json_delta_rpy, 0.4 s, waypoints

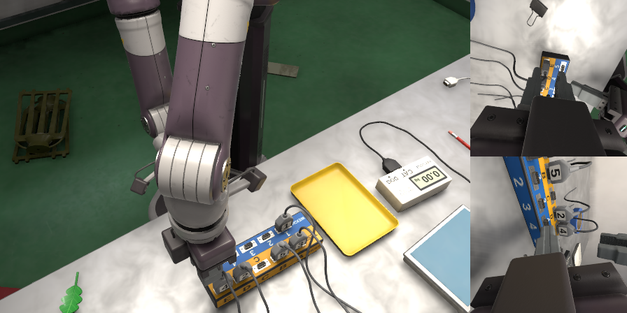R 482 243 865, 53 68 -50, 32 39 87, 0. L 576 264 938, 0 0 -100, -63 -78 0, 25. Camera 800 399 1486, -60 -24 -76, -36 93 -1

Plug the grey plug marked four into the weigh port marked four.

{"right": {"position": {"x": 28.1, "y": 35.5, "z": -7.3}, "rotation": {"roll": 0.0, "pitch": -0.1, "yaw": 0.0}}, "left": {"position": {"x": 0.6, "y": 2.6, "z": -66.9}, "rotation": {"roll": -0.2, "pitch": -0.4, "yaw": 0.0}}}
